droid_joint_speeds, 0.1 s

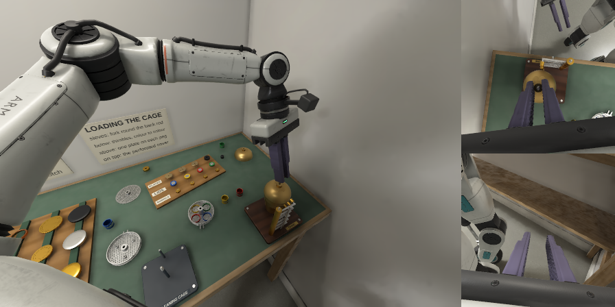R joints -12 59 -43 95 -44 41 -124, 243 -161 702, 13 88 -46, 99 -14 0, 30. L joints 111 18 -109 78 130 -74 116, 482 10 1034, -14 -30 -94, -91 42 0, 15. Torso joints 381. Base. Camera 149 31 1361, 72 28 -64, 36 -93 0

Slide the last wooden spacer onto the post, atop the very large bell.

[-0.01, 0.00, 0.01, 0.01, 0.01, 0.00, -0.01, 0.77, -0.06, 0.02, -0.02, 0.05, -0.06, 0.08, 0.02, 1.00, 0.001, 0.000, 0.000, 0.00]
